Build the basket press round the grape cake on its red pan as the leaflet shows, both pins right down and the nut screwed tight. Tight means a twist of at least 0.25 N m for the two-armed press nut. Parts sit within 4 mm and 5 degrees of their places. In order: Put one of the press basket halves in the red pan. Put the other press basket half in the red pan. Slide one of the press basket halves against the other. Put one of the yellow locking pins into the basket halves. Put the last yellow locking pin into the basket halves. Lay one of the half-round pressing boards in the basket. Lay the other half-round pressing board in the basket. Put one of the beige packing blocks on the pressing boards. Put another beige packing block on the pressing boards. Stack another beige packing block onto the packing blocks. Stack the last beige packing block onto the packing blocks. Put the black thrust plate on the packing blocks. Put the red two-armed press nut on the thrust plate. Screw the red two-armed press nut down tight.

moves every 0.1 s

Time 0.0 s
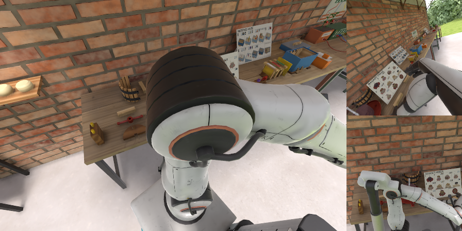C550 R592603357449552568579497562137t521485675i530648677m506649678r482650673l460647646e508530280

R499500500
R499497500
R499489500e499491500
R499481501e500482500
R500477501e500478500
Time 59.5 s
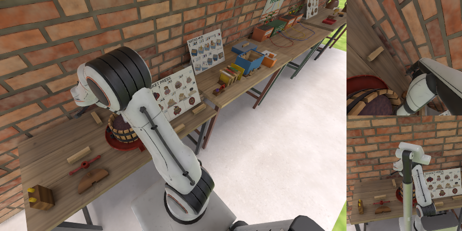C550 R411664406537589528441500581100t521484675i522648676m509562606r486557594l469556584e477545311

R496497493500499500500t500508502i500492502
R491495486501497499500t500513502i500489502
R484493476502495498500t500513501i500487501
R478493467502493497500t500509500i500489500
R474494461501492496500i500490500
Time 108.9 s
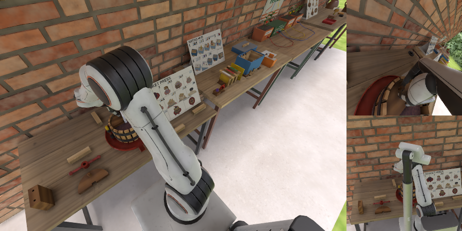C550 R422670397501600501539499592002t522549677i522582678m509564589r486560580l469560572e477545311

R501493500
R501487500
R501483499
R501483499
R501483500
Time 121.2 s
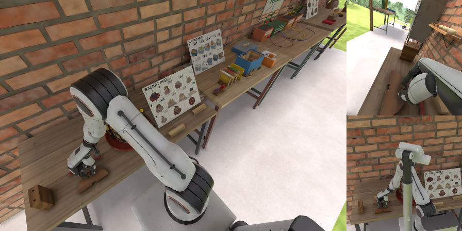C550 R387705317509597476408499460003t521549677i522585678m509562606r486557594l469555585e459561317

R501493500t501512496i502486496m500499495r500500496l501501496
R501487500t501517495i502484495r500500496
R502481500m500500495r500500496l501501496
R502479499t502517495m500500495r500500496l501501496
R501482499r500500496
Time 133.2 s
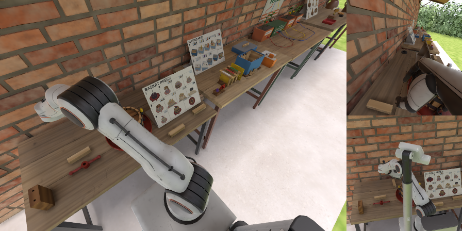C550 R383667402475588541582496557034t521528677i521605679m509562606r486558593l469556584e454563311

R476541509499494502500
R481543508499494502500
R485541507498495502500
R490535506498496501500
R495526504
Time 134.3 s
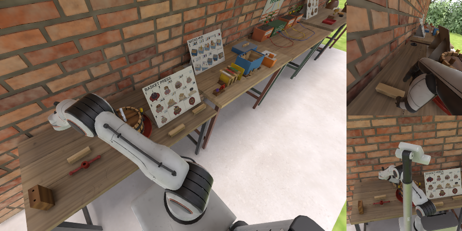C550 R371694406469588536576500566034t521528677i521605679m509562606r486558593l469556584e444581318

R499508503
R496516506500500501500t500502500i500497500
R496520507
R495518507500500501500t500504500i500495500
R496516506i500495499
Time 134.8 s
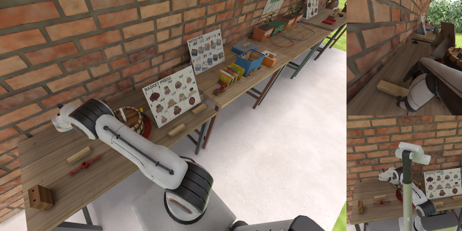C550 R369702409469588535576501565031t521530677i521602679m509562605r486558593l469556584e442590320

R496514505t501509499i501490498m500500497r500500498l501500498
R497512504t500504500i500494500m499500500r500499501l501500500
R498510503t500504500m500500501
R500505502t500502501i500498501
Rt500504500i500494500m500500501
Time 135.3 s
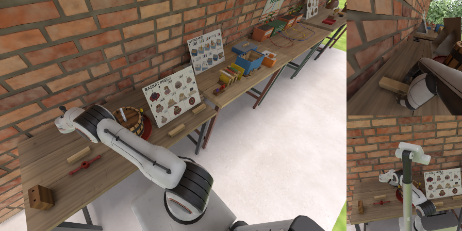C550 R367708411469588535576501565021t522537677i522595679m509562605r486557594l470556584e440597322

R501499500t500504500i500493500
Rt500506500i500494500
Ri501493500
Rt500502500i501495499
Rt501513496i502485495m500500497r500501497l500500498
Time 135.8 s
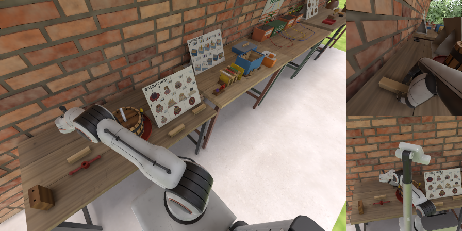C550 R367708411469588535576501565013t522541677i522589679m509562605r486557594l470556584e440597322

Rt502524492i504475490m500499495r500500496l501500496
Rt503531489i505471488r500500496
Ri505472489m500500495r500500496l501501496
Ri504471489m500500495r500500496l501501496
Rr500501496
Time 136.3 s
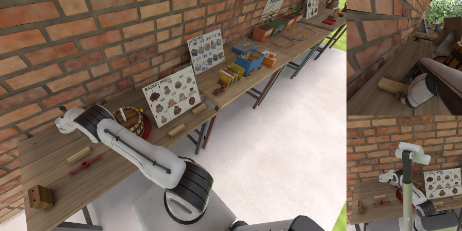C550 R367708411469588535576501565011t522542676i523587678m509562598r486557588l470557579e440597322

R502493500m500500496r500501496l500501497
R502486500m500500496r500501496l500501497
R501480500
R501479500m500500496r500501496l500501497
R501483499
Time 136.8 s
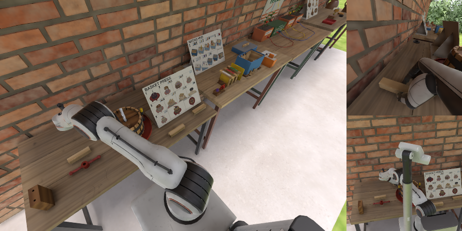C550 R367702411468588535575501566011t522542676i522587678m509562593r486558583l470558574e441592321

R501487500m500501497r499502498l500501498
R501492500
Rm500502498r499502499l500501499
hold
hold
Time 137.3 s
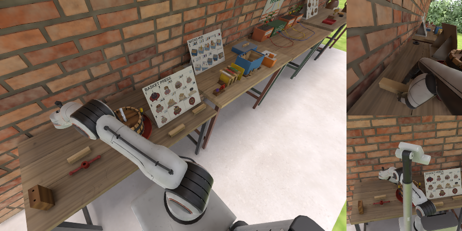C550 R367698411469588535576501565012t522542676i522587678m509564589r486560580l469560572e442590321

R504491496
R507483492500501500500
R511473487
R514467483500502500500
R517459480
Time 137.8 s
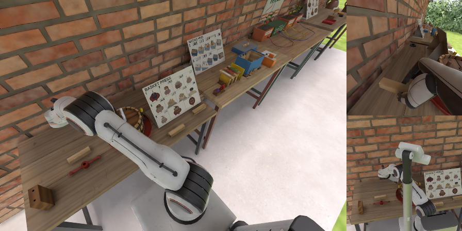C550 R371686405469588536577501564012t522542676i522587678m509564589r486560580l469560572e446579317

R520458477
R524459476
R526462475
R530465475500502499500
R534467474
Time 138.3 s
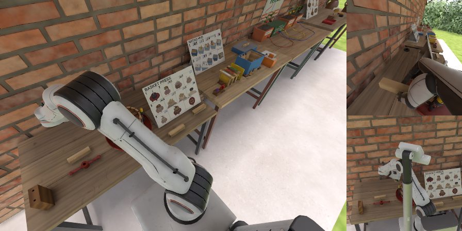C550 R385665392469588537578501563012t522542676i522587678m509564589r486560580l469560572e458556307

R536471473500502500500
R538474473
R541480472
R542486473
R546493475500502500500
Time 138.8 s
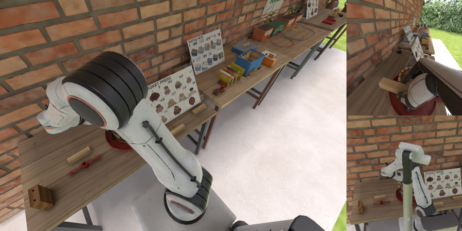C550 R406655377469587538578501562012t522542676i522587678m509564589r486560580l469560572e477540297

R547500480
R544507488
R538510497
R528510503499500499500
R518506504
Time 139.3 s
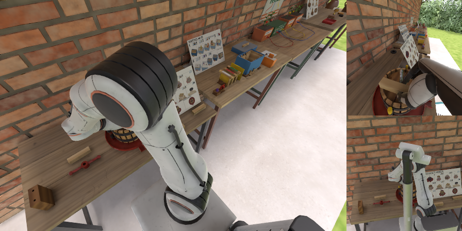C550 R425659374468587538579502562012t522542676i522587678m509564589r486560580l469560572e489535293

R509502502
R504500500
hold
R501499500500500499500
R501499500
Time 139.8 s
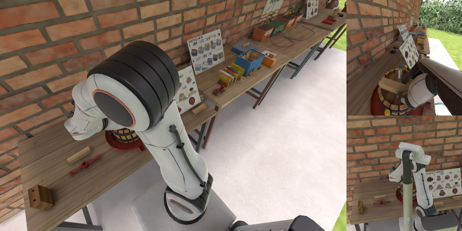C550 R426659374470587538579501562012t522542676i522587678m509564589r486560580l469560572e490535293

hold
hold
R504504503
R507510505
R506513505499501500500
R504513502
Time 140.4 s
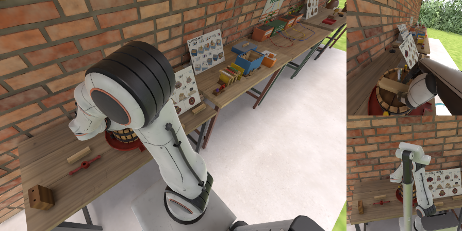C550 R428663376470588537579501561012t522542676i522587678m509564589r486560580l469560572e488535294

R502512501
R502511500
R501509500
R501506499
R501502499
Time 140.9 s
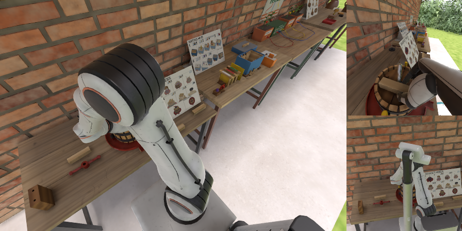C550 R428669376470588537579501561012t522542676i522587678m509564589r486560580l469560572e484537297

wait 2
R501500500t502515496i503485495
Rt500501500i500499500
Rt500499500i500501500
Rt500499500i499501500
Rt500498500i500502500
Rt500498500i500502500
Rt500496500i500506500m500499506r500499502l501497503
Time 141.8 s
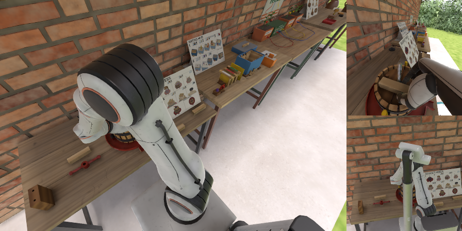C550 R428669376470588537579501561017t521539677i522591678m509564589r486560580l469560572e484537297

Rt500497500r500497509l500498503
Rt500499500i500503500m500498511l501497508
Rt500502500m499500506r500499505l501499504
R502496499t500502500m499501506r500500503l502497505
R503489499m500500503r500500503l501498504
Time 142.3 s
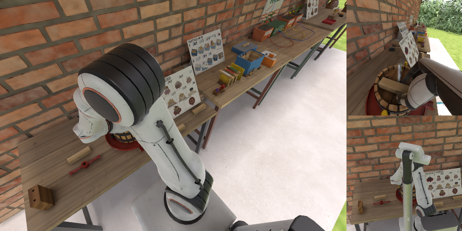C550 R428668376470588537579501561020t522538677i522595679m509563600r486557589l470555580e484537296

R503482498m500500503
R503478497m500500503r500500503
R504479496m500500503r500500503l500501502
R503483497r500500502
R502490499m500500502
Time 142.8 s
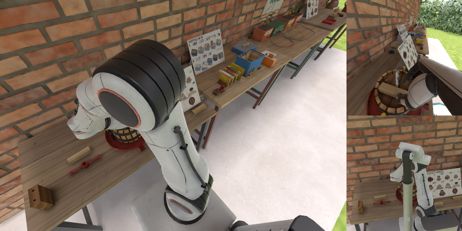C550 R429658375470588537579501561019t522538677i522595679m509562604r486557594l470555584e492534292

R501496500
hold
hold
hold
R504499500499502502500t500498500i499502499
R508499501498505504500t500492500i499508499
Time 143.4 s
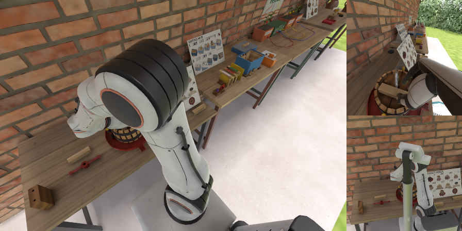C550 R430658375469588537581503559020t521537677i522595678m509562605r486557594l470555584e493534292

R513498503497509506500t500490500i500510500
R516498503496511507500i500508500
R519498503495513508500
R521499503495515508500
R521500504495515509500
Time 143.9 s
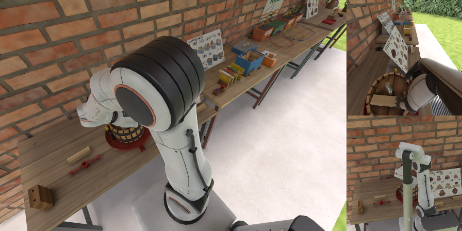C550 R439657376465586538591520537034t521528677i522605678m509562606r486557594l470555584e498532291

R520500504495514509500
R521500505494515508500
R520501505494515508500
R519502505495515509500
R518503505495515509500
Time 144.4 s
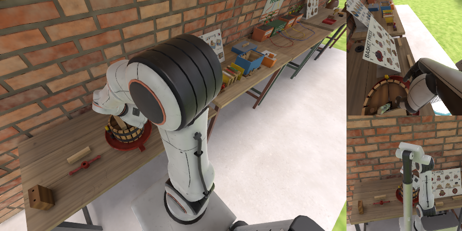C550 R450658379462583540592539508034t521528677i522605678m509562606r486557594l470555584e503531291

R518503506495515509500
R517504507496514508500
R517505507496515508500
R516506507495515509500
R516507507495515509500
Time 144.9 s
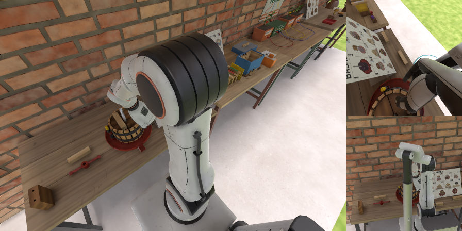C550 R458661384460580544582553479034t521528677i522605678m509562606r486557594l470555584e505531292

R516507507496515509500
R515507507496515509500
R516508507496515509500
R516508507496515508500
R516508506496515508500
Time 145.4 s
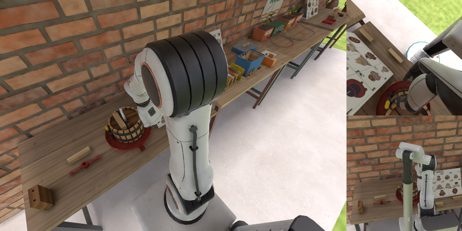C550 R466666388460577550562563453034t521528677i522605678m509562606r486557594l470555584e506532296

R515508507497515509500
R515508507497515508500
R515508507497515508500
R515508507497515509500
R516508506497516509500
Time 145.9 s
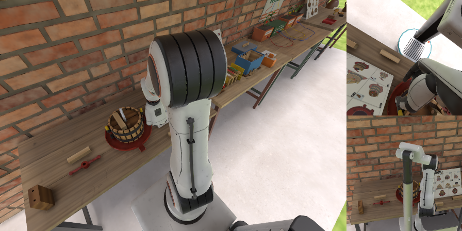C550 R474670393464574557534568434034t521528677i522605678m509562606r486557594l470555584e507533301

R516509506497516508500
R515508507498515508500
R515508507498516508500
R515508506498516508500
R515508507498516508500
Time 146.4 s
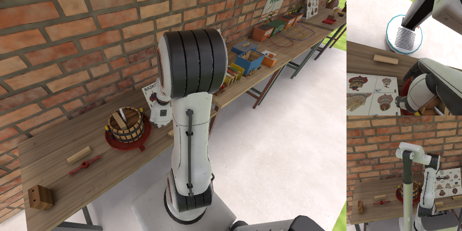C550 R483675397471571564501567426034t521528677i522605678m509562606r486557594l470555584e510534306

R515507507498515508500
R514508507499515508500
R514508507499516508500
R514507506499515507500
R509503504500509505500
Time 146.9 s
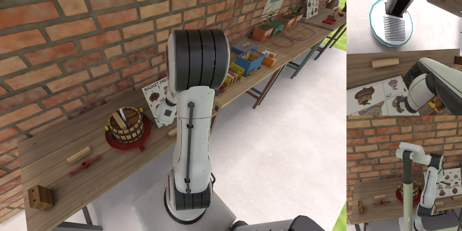C550 R491679402480570569470563428034t521528677i522605678m509562606r486557594l470555584e512536312

R503500501
R500499499500500500500
hold
hold
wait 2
R499500499
